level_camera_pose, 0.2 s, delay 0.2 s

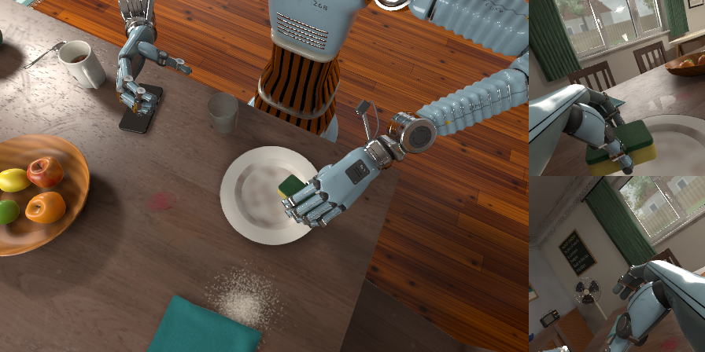R -168 491 404, 87 20 -45, -40 -27 -88, 104, tips 16 29 127, 25 149 128, 6 149 127, -11 150 122, -28 152 106. L 109 609 219, -39 91 12, 67 20 71, 51, tips 16 -54 128, 25 -121 127, 6 -121 127, -11 -121 122, -28 -129 106. Camera 699, 5 92 39, 100 -5 0
R458623351587520455460473412104t500500500i500500500m500500500r500500500l500500500 L527652305461591512567520571051t500500500i500500500m500500500r500500500l500500500

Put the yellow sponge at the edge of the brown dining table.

R460625352587527458467469411104i500499500m500499500l500501499 L535652309461591512568520571049t500498500i500503500r500499500
